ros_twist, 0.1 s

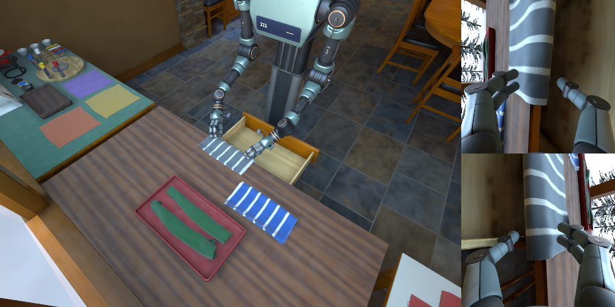R 473 -95 780, 68 49 -54, 62 0 78, 62, tips 0 -40 145, 12 39 146, -12 39 146. L 473 130 780, 73 -37 -57, -62 -1 -79, 62, tips 0 40 145, 12 -39 146, -12 -39 146. Base. Camera 1106 500 1724, -49 -38 -78, -62 79 0

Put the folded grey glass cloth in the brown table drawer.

right_twist: {linear: {x: 0.020, y: -0.009, z: -0.014}, angular: {x: 0.00, y: -0.09, z: 0.01}}
right_gripper: {position: 0.065}
right_thumb: {thumb_x: 0.000, thumb_y: 0.000, thumb_z: 0.000}
right_index: {index_x: 0.000, index_y: 0.000, index_z: 0.000}
right_middle: {middle_x: 0.000, middle_y: 0.000, middle_z: 0.000}
left_twist: {linear: {x: 0.027, y: -0.002, z: -0.008}, angular: {x: 0.00, y: -0.12, z: -0.08}}
left_gripper: {position: 0.066}
left_thumb: {thumb_x: 0.000, thumb_y: 0.000, thumb_z: 0.000}
left_index: {index_x: 0.000, index_y: 0.000, index_z: 0.000}
left_middle: {middle_x: 0.000, middle_y: 0.000, middle_z: 0.000}
cmd_vel: {linear: {x: 0.000, y: 0.000}, angular: {z: 0.00}}
